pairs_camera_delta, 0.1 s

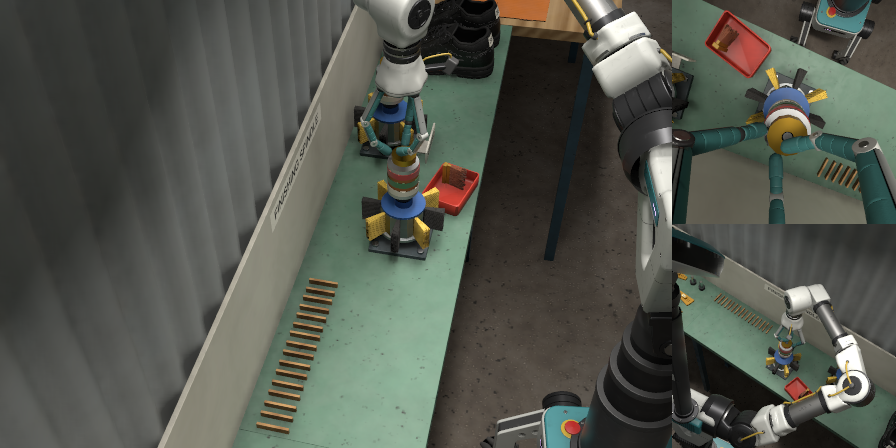R 112 -126 1494, 4 70 71, -36 67 -64, 22, tips 0 -27 199, 0 3 190, -21 2 197. Camera 1195, -4 -70 -71

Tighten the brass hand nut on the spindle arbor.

position x=+2 y=+7 z=+0 rotation rx=+0.0 ry=+0.1 rz=-0.6 grip=+62 thumb thumb_x=+0 thumb_y=-17 thumb_z=+0 index index_x=+50 index_y=+24 index_z=+9 middle middle_x=-20 middle_y=+24 middle_z=+2
